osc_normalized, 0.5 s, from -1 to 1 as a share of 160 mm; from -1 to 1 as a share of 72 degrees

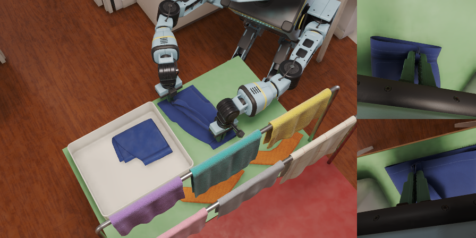R 676 -173 815, 0 0 -100, -89 45 0, 4. L 733 116 808, 13 -5 -99, 88 -45 14, 8. Base. Camera 1447 433 2372, -39 -29 -87, -53 85 -4

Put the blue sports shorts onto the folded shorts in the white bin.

[0.005, -0.002, -0.007, 0.000, -0.003, 0.001, 0.64, 0.000, 0.000, 0.000, -0.002, -0.001, 0.000, 0.63, 0.000, 0.000, 0.000]
